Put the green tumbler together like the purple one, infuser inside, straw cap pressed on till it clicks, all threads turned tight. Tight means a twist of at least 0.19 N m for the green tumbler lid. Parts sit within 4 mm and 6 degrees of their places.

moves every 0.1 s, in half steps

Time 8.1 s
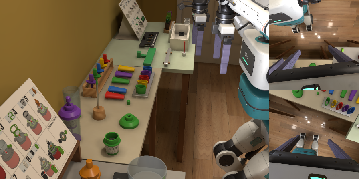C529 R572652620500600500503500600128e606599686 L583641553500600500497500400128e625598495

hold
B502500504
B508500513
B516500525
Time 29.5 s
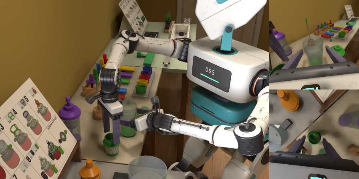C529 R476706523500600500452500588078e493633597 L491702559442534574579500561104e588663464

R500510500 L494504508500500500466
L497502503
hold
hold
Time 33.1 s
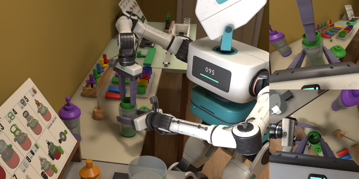C529 R493685556500600500434500575055e492622631 L490703559442534574579500562078e587663464

R500526500500500500513
R500514500
hold
hold
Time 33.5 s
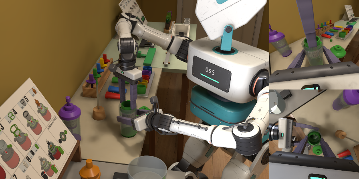C529 R493688556500600500434500575057e491623631 L490703559442534574579500562078e587663464

hold
hold
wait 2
R500486500
R501474504500498500490
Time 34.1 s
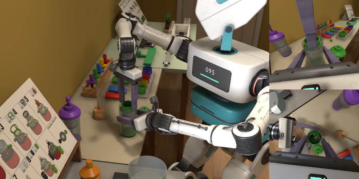C529 R493687556500600500434500575068e491623631 L490703559442535574579500562078e587663464

R511470520500490500500
R522474540500482500500
R532500558500478500500e507506556
R537526571500478500500e508518568
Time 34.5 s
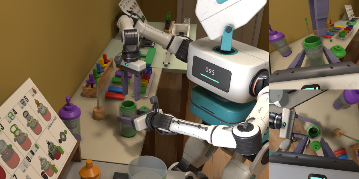C529 R497683564500600500425500567058e492623639 L490703559442534574579500562078e587663464

R541538577502478500500e507528572
R541540577502478500500e510532568
R540540575502486500500
R540542573501494498500
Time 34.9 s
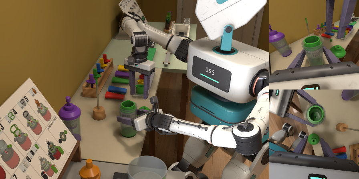C529 R506692581499600500416499555058e495630656 L490703559442534574579500562078e587663464

R532554558
R522564540
R511554520
R504534507
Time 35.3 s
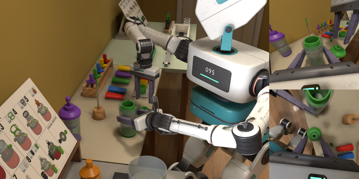C529 R511704591500600500416500554058e497638664 L490703559442535574579500562078e587663464

R500516502
hold
hold
hold
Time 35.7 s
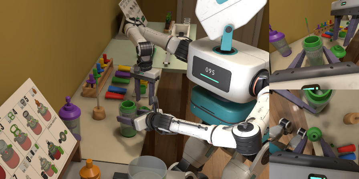C529 R511706591500600500416500554058e497639665 L490703559442535574579500562078e587663464

R500512498
R500524498
R500534498e498504499
R498540499e498504499
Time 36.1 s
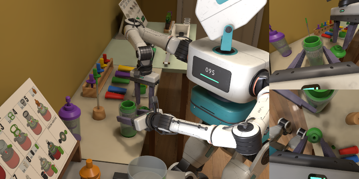C529 R511712591500600500416500554058e496640664 L490703559442535574579500562078e587663464

R498534499
R500524500500500500472
R500514500
R500506500
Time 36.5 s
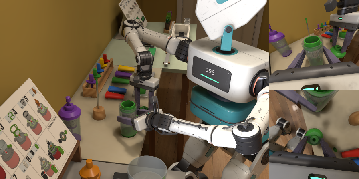C529 R511717591500600500416500554058e496642663 L490703559442535574579500562078e587663464

hold
hold
hold
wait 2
R500484500
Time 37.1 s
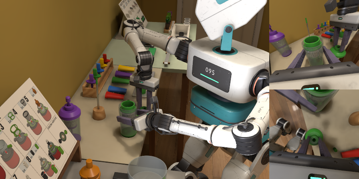C529 R511717591500600500416500554038e496642664 L490703559442535574579500562078e587663464

R500464500
R500436500500498500500
R500410500500494500500
R500398500500490500500
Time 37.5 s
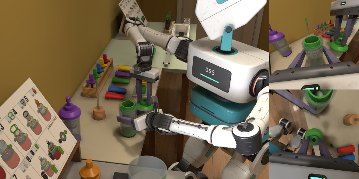C529 R511703591500600500415500552038e497638665 L490703559442534574579500562078e587663464

R500396498500488500500e508460492
R493398487502488500500e503450479
R485402473502486500500e498450464
R474422449500484500500e491452445
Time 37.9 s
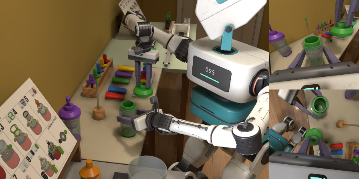C529 R509680588500600500410500544038e498628660 L490703559442534574579500562078e587663464

R461444429500486500500e486456429
R453470414500486500500e483466418
R450490407499488502500e482478416
R450500407499490502500e486486415
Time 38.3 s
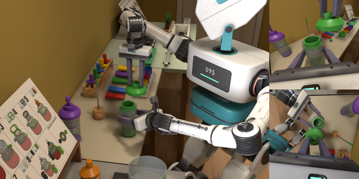C529 R500672570501600501406500534038e494621643 L490703559442534574579500562078e587663464

R453504414499492502500e490492422
R468516442499494502500e492500448
R483524471
R494518491
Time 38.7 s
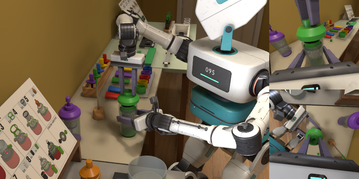C529 R493675557500600500404500530038e492620630 L490703559442534574579500562078e587663464

R498508499
hold
hold
R500510500
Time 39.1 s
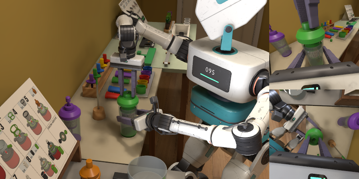C529 R493676556500600500405500530038e492620631 L490703559442534574579500562078e587663464

R500520502
R500526502
R500526500
R500522500
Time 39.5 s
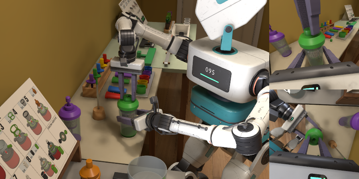C529 R493681557500600500405500530038e491623631 L490703559442534574579500562078e587663464

R500516500500504498500
R500510500500530498500
R500506500500560500500e506488501
R500506500500582500500
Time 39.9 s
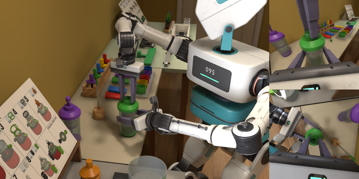C529 R493683557500600500410500545038e491622632 L490703559442535574579500562078e587663464

R500506500500598500500
R500506500500604500500e508482500
R500506500500604498500 L500500500
R500506500500604498500e510482500
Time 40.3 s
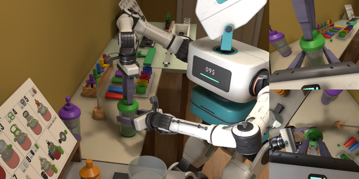C529 R493683557499600500463500593038e493619632 L490703559442535574579500562078e587663465

R500506500500604498500
R500504498500604500500e512480497
R500504500500604500500
R500504500500604500500e514478497
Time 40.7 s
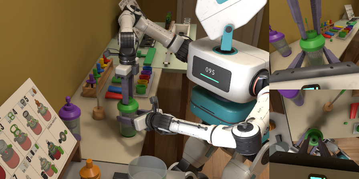C529 R493683557499600500549500587038e496614632 L490703559442535574579500561078e587663465

R500504500500604498500
R500504500500604498500e516476496
R500504500500602500500
R500504500500604500500
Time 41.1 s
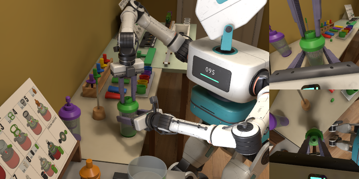C529 R493683557499600500596501527038e499609631 L490703559442535574579500561078e587663465

R500504500500604498500e507490496
R500502500500604498500
R502502500500604498500e500500500
R502502500500604498500e496506501
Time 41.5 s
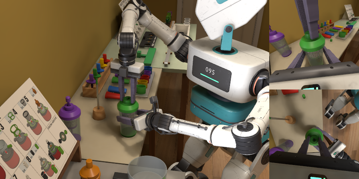C529 R492683557499600500591501459038e501607631 L490703559442535574579500561078e587663465

R502502500500602498500e496506501
R502502500500602498500
R502502500500602498500e500500502
R502502500498602500500e499502502
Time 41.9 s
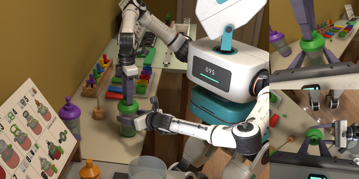C529 R493683557500600501526501404038e501607630 L490703559442534574579500561078e587663464

R502502500498602500500e499502502
R502502500498604500500e497504503
R501502498498604499500
R501500498498602499500e500502502
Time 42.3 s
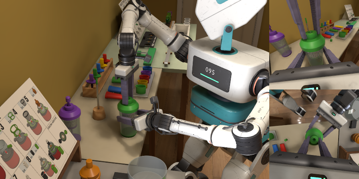C529 R493683557500600501450500414038e501607631 L490703559442534574579500562078e587663464

R501502498498600500512e499502502
R500500500498588500500
R500500500498572500500
R500500498500542500500
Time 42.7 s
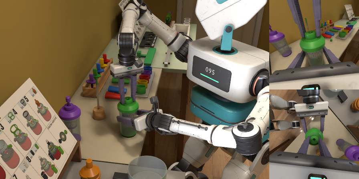C529 R493684557500600500409500458038e502606631 L490703559442534574579500562078e587663464

R500500498500514500500
R500500500
hold
hold
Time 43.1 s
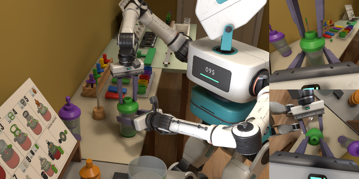C529 R493684557500600500405500469050e502605630 L490703559442535574579500562078e587663464

hold
R500500500500470500500
R500500500500440500500
R500502500500420500500
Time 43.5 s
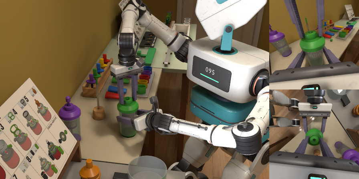C529 R493684556500600500418500442050e501607631 L490703559442535574579500562078e587663464

R500500500500408500500
R500500500500404500500
R500500500500402500500
R500500500500402500500e490516502
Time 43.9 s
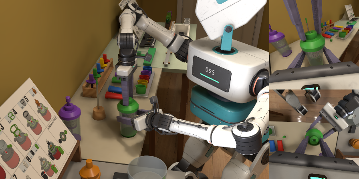C529 R493684556500600500479500402050e497613631 L490703559442535574579500562078e587663464

R498500500500402500500
R500500500500400500500
R500500500500400500500
R500500502500402500500
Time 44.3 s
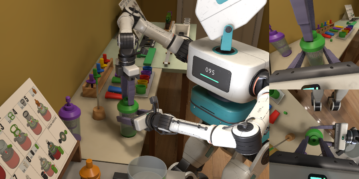C529 R493683557500600500553500415050e494617631 L490703559442535574579500562078e587663464

R500500500500402500500e492514502
R500502500500402500500
R502500500500402500500
R500500500500402500500
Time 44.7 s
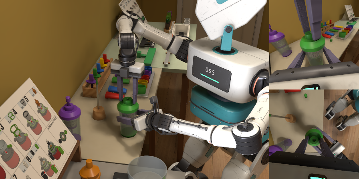C529 R493683557500600500597500474050e492621631 L490703559442535574579500562078e587663464

R500500500500402500500e494514499
R500500500500402500500
R500500500500404498500
R500502500500414498500
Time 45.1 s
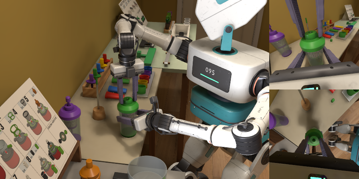C529 R493684557500600500589500545050e490625631 L490703559442535574579500562078e587663464

R500500500500430500500e498506499
R500500500500460502500
hold
hold
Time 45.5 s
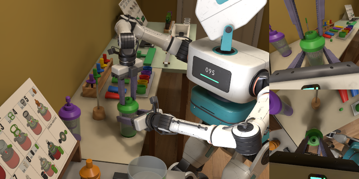C529 R493684557499600500575500566050e490626631 L490703559442535574579500562078e587663464

R500500500500500498480
hold
hold
hold
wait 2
